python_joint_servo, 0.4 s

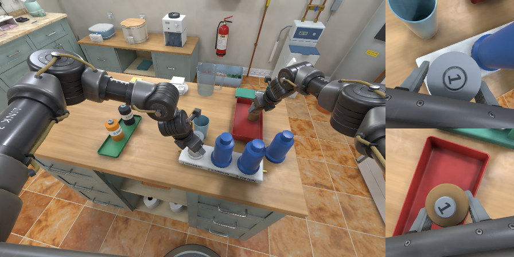R joints 84 18 -102 40 -51 6 94, 774 -254 73, 39 16 -91, 38 -92 0, 54. L joints 91 16 -108 108 -55 -23 132, 517 29 92, 30 -29 -91, -71 -71 0, 74. Torso joints 846. Base. Head 5 49. Camera 129 7 639, 65 6 -75, 9 -100 0
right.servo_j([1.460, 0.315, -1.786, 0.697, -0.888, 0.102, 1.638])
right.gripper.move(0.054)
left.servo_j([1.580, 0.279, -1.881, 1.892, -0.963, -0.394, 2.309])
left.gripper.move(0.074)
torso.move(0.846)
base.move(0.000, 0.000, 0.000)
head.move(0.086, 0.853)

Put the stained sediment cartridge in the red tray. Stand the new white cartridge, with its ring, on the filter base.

right.servo_j([1.441, 0.298, -1.792, 0.656, -0.873, 0.118, 1.620])
right.gripper.move(0.072)
left.servo_j([1.580, 0.279, -1.881, 1.891, -0.962, -0.394, 2.307])
